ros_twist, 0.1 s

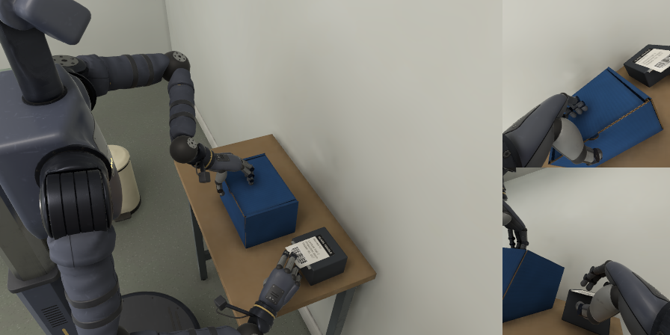R 486 -211 858, 61 70 -37, 50 2 87, 28, tips 15 25 124, 23 69 125, 7 68 125, -10 40 66, -22 39 59. L 445 46 923, 18 1 -98, -98 -1 -18, 77, tips 15 -1 124, 21 -93 126, 4 -94 125, -13 -93 122, -27 -93 108. Base. Camera 170 -749 1738, 28 70 -66, 93 -38 0

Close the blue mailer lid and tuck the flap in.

right_twist: {linear: {x: 0.000, y: 0.000, z: 0.000}, angular: {x: 0.00, y: 0.00, z: 0.00}}
right_gripper: {position: 0.029}
right_thumb: {thumb_x: 0.000, thumb_y: 0.000, thumb_z: 0.000}
right_index: {index_x: 0.000, index_y: 0.000, index_z: 0.000}
right_middle: {middle_x: 0.000, middle_y: 0.000, middle_z: 0.000}
right_ring: {ring_x: 0.000, ring_y: 0.000, ring_z: 0.000}
right_little: {little_x: 0.000, little_y: 0.000, little_z: 0.000}
left_twist: {linear: {x: 0.000, y: 0.000, z: 0.000}, angular: {x: 0.00, y: 0.00, z: 0.00}}
left_gripper: {position: 0.075}
left_thumb: {thumb_x: 0.000, thumb_y: 0.000, thumb_z: 0.000}
left_index: {index_x: 0.000, index_y: 0.000, index_z: 0.000}
left_middle: {middle_x: 0.000, middle_y: 0.000, middle_z: 0.000}
left_ring: {ring_x: 0.000, ring_y: 0.000, ring_z: 0.000}
left_little: {little_x: 0.000, little_y: 0.000, little_z: 0.000}
cmd_vel: {linear: {x: 0.000, y: 0.000}, angular: {z: 0.00}}
